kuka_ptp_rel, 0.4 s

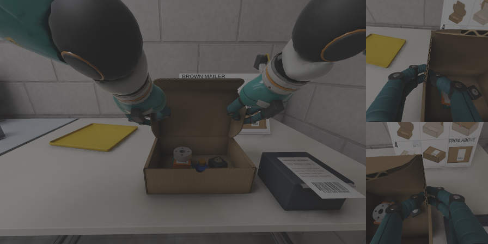R joints 67 57 -60 123 30 -82 170, 536 -162 163, 74 0 -67, 0 -100 0, 0, tips 0 -8 144, 12 5 146, -12 6 145. L joints 97 45 -96 118 -149 79 20, 536 69 161, 80 0 -60, -1 -100 0, 0, tips 0 6 145, 12 -6 146, -12 -8 147. Torso joints 479. Base. Camera 201 -2 274, 94 -2 -35, -2 -100 0

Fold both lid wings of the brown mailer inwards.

R: PTP_REL {A1 -13.41, A2 -11.26, A3 6.08, A4 2.35, A5 -23.91, A6 -10.80, A7 2.31}
R: GRIP(0.6)
L: PTP_REL {A1 -2.41, A2 -9.23, A3 -4.27, A4 -1.69, A5 -8.80, A6 14.59, A7 14.71}
